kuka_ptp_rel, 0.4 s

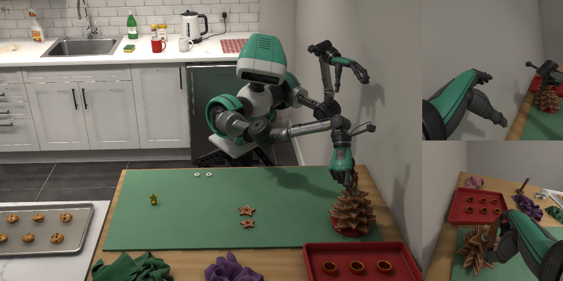R joints 110 17 -60 35 30 -91 85, 769 -308 177, 34 10 -94, 32 -95 2, 25, tips 17 20 106, 17 74 108, 6 45 63, -10 43 56, -22 42 51. L joints 94 -8 -16 102 10 -108 38, 546 4 391, 51 -38 -77, -84 -6 -53, 96, tips 15 12 123, 21 -106 124, 4 -106 125, -12 -107 122, -28 -104 102. Torso joints 168. Base. Camera 1372 -1541 1093, -63 60 -49, 70 71 -3

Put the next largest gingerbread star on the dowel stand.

R: PTP_REL {A1 -2.13, A2 0.66, A3 0.14, A4 1.43, A5 -0.36, A6 0.78, A7 1.14}
R: GRIP(10.2)
L: PTP_REL {A1 -0.08, A2 -0.02, A3 -0.07, A4 -0.36, A5 -0.03, A6 0.32, A7 -0.02}
